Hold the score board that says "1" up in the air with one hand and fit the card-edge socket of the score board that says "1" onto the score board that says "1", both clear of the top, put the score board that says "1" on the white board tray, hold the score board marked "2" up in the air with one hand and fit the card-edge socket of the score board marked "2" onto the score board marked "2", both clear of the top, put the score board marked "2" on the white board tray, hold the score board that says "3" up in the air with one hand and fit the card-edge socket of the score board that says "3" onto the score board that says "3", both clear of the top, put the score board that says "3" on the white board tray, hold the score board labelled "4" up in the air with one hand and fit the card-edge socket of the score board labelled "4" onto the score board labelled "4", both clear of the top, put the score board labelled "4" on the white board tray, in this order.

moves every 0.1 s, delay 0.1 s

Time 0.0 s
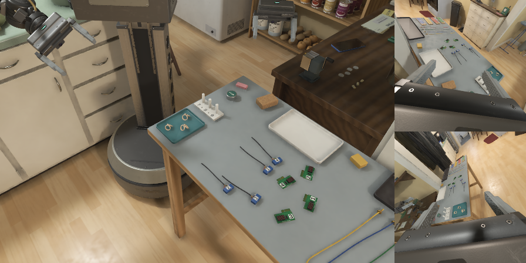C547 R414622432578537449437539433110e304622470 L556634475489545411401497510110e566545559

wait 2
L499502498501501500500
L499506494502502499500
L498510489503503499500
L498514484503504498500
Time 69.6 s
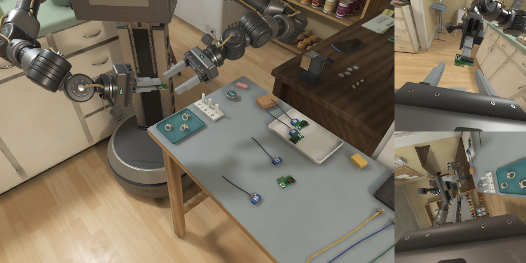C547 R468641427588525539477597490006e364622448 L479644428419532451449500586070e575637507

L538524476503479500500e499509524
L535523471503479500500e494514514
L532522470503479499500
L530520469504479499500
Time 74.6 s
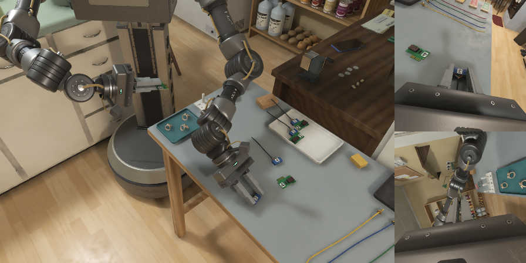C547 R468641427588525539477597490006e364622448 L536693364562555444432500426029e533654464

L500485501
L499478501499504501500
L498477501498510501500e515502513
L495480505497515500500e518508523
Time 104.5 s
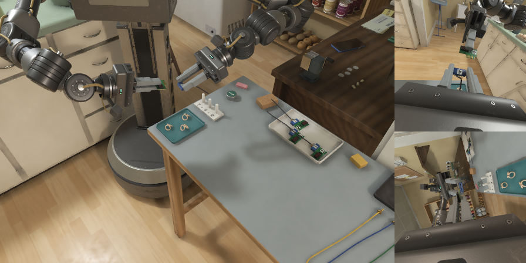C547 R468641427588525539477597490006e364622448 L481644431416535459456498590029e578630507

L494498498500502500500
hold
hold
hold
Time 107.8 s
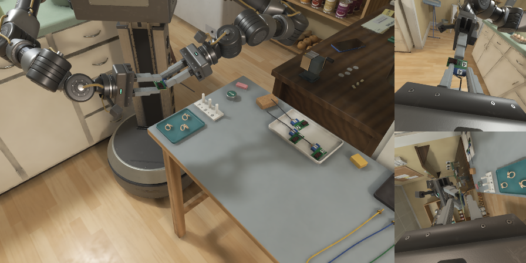C547 R468641427588525540477597490032e364622448 L470641431414534462459499591029e573636498

L525507505501497500500
L535510498502493500500
L543512489504488499500
L548514480505485498500
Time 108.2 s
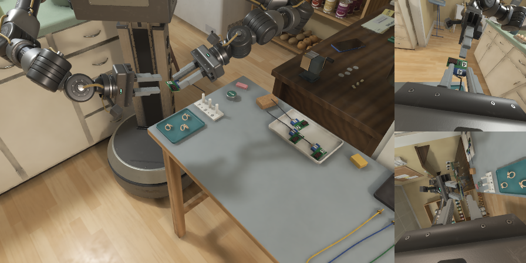C547 R468641427588525540477597490032e364622448 L481644431417535458454497589029e578630507

L551514474505483498500
L552514471505483499500
L552513471506482499500
L552513471506481498500
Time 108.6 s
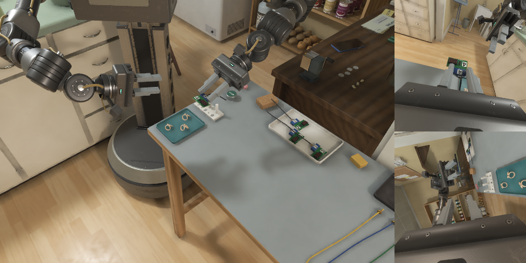C547 R468641427588525540477597490032e364622448 L502650421428540443435492576029e582623515

L551513472506480498500
L551512474506480498500
L550511477506481498500
L549511479506481498500
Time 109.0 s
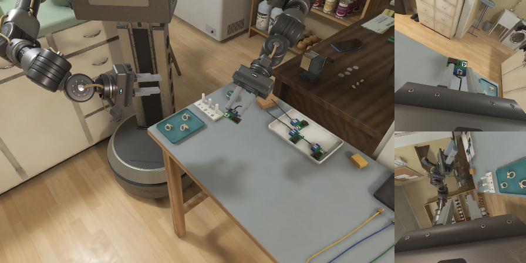C547 R468641427588525540477597490032e364622448 L525655409449548429416488553029e583621517

L549512481506481498500
L549511484506480498500
L549510488506480498500
L548509491507481498500e501496497
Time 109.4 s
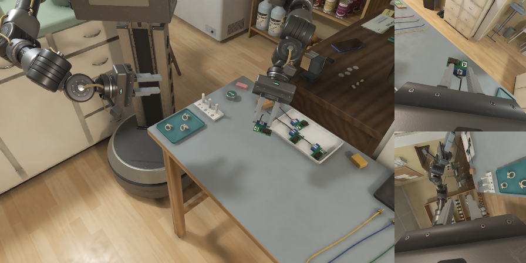C547 R468641427588525540477597490032e364622448 L542659403467554423406486531029e584620516

L547509495507481498500e501495498
L547509499506481498500
L545508505506481498500
L543508511506481498500
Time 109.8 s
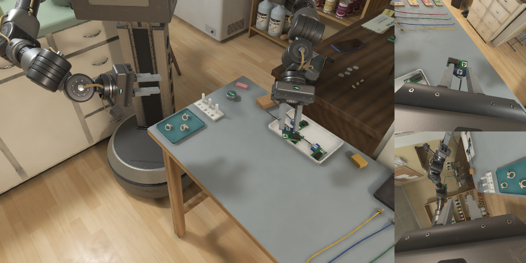C547 R468641427588525540477597490032e364622448 L563663401491562422401487501029e584617516

L541507516506481498500
L537509521507481498500
L533509526507481498500
L529509530506481498500
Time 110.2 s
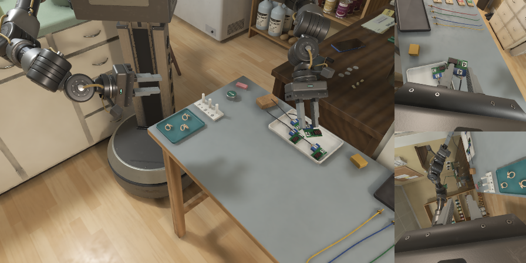C547 R468641427588525540477597490032e364622448 L577666407510568427403490478029e584617518

L524510533506481498500
L519511534506481498500
L514513531506482498500
L509516526506484498500
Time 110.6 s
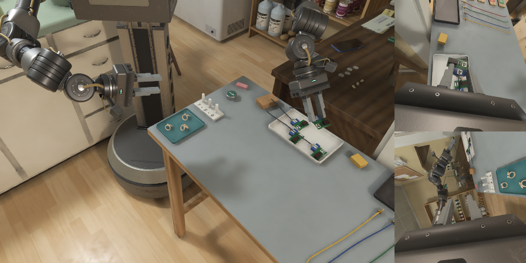C547 R468641427588525540477597490032e364622448 L587671422531573440413496450029e584619524

L505517518505487499500
L502516511504491499500
L501511505502495500500
L500505502
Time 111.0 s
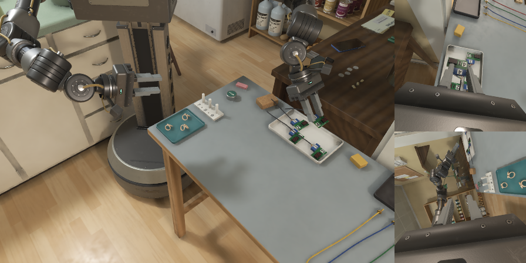C547 R468641427588525540477597490032e364622448 L589677426540576448421500439029e585617521

hold
L499500500
hold
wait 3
L500502499497500497500
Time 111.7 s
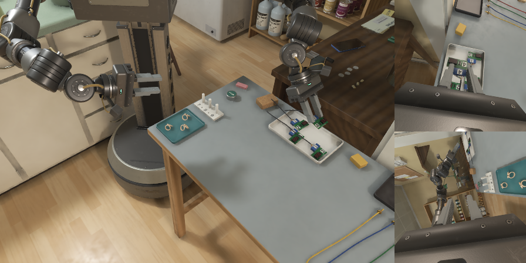C547 R468641427588525540477597490032e364622448 L589678427540576449421499438029e585617521

L501506498494500494500
L503515497493500493500
L505522495493500494500
L506525492494500496500
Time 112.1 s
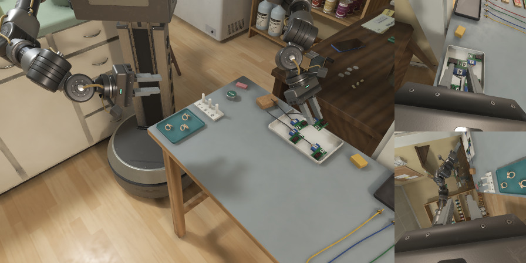C547 R468641427588525540477597490032e364622448 L589682425545569444421501438029e582625526

L507523491495500497500
L506519492496500497500
L505513494
L503507496
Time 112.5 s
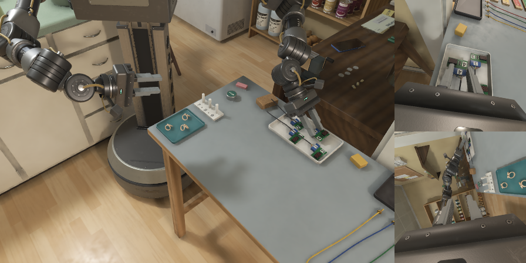C547 R468641427588525540477597490032e364622448 L592690423547565440421500438029e580630527

L502503498499500499500
L500502499
hold
hold
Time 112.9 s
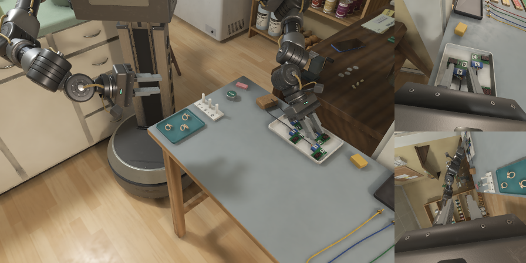C547 R468641427588525540477597490032e364622448 L593692421548563439421500438029e580632526

hold
L500499500500500500514
hold
hold
hold
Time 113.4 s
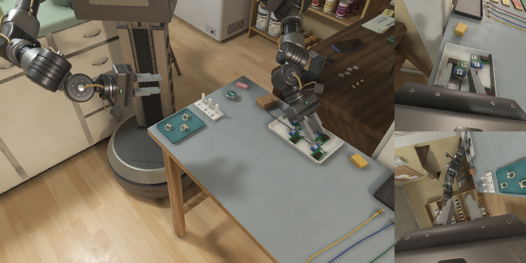C547 R468641427588525540477597490032e364622448 L593692421548563439421500438043e580632526

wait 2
L499495500
L499487500
L499476501
L498467502
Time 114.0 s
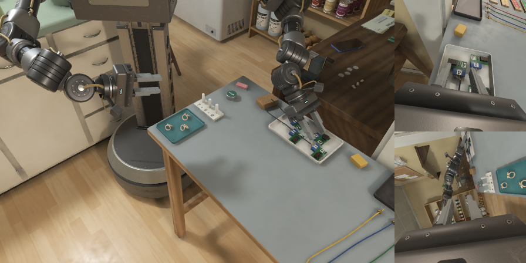C547 R468641427588525540477597490032e364622448 L593690421548563439421500438043e580631526

L497460504
L495455506
L495455507
L495459506
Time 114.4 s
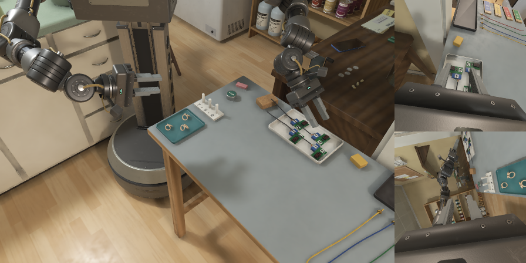C547 R468641427588525540477597490032e364622448 L591673423548563439421500438043e583622527

L496467505
L497476504
L498485503
L499493501
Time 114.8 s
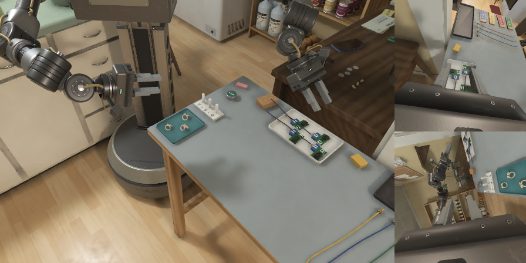C547 R468641427588525540477597490032e364622448 L589661425548563439421500438043e585618525

hold
hold
hold
hold
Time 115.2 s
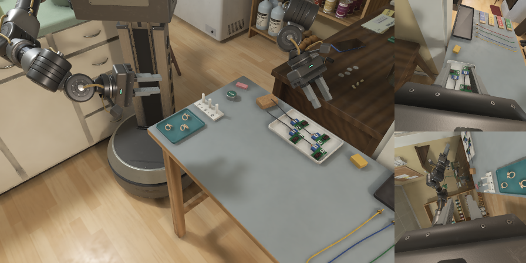C547 R468641427588525540477597490032e364622448 L589660425548563439421500438043e585617524

hold
hold
hold
hold
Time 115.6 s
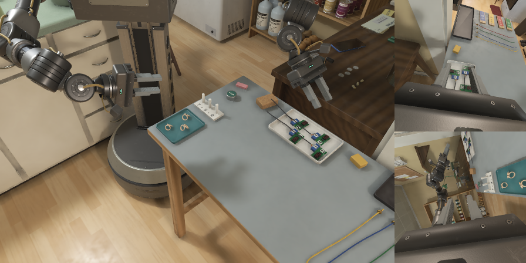C547 R468641427588525540477597490032e364622448 L589660425548563439421500438043e585617524

hold
hold
hold
hold
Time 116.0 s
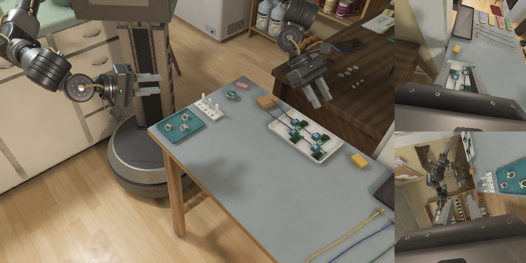C547 R468641427588525540477597490032e364622448 L589660425548563439421500438043e585617524

done
